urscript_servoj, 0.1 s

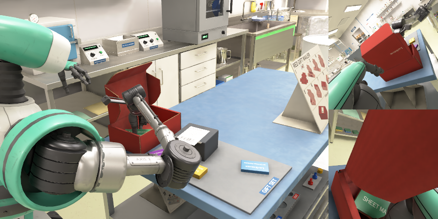R joints 77 18 -69 99 50 -74 32, 512 96 887, -1 1 -100, 75 66 0, 70, tips 15 5 125, 24 90 125, 7 90 125, -10 43 55, -22 41 51. L joints 37 105 -29 93 164 -70 -82, 450 397 1027, 18 -37 -91, -40 82 -42, 96, tips 15 12 123, 23 -104 125, 6 -106 126, -10 -40 66, -22 -39 60. Torso joints 193. Base. Camera -138 -721 1424, 64 66 -39, 70 -71 -3
servoj([1.3482, 0.3099, -1.1969, 1.7263, 0.8753, -1.2972, 0.5662]) # right
rq_move(69) # right
set_thumb([0.015, 0.005, 0.125]) # right
set_index([0.024, 0.090, 0.125]) # right
set_middle([0.007, 0.090, 0.125]) # right
set_ring([-0.010, 0.043, 0.055]) # right
set_little([-0.022, 0.041, 0.051]) # right
servoj([0.6515, 1.8241, -0.5128, 1.6177, 2.8538, -1.2177, -1.4308]) # left
rq_move(0) # left
set_thumb([0.015, 0.012, 0.123]) # left
set_index([0.023, -0.104, 0.125]) # left
set_middle([0.006, -0.106, 0.126]) # left
set_ring([-0.010, -0.040, 0.066]) # left
set_little([-0.022, -0.039, 0.060]) # left
set_torso([0.193])
set_base([0.000, 0.000, 0.0000])

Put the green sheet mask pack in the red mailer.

servoj([1.3219, 0.3149, -1.2118, 1.7241, 0.8485, -1.2699, 0.5663]) # right
rq_move(107) # right
set_thumb([0.016, 0.015, 0.125]) # right
set_index([0.023, 0.084, 0.126]) # right
set_middle([0.006, 0.085, 0.125]) # right
set_ring([-0.010, 0.044, 0.055]) # right
set_thumb([0.015, 0.012, 0.124]) # left
set_index([0.023, -0.105, 0.125]) # left
set_little([-0.021, -0.039, 0.060]) # left
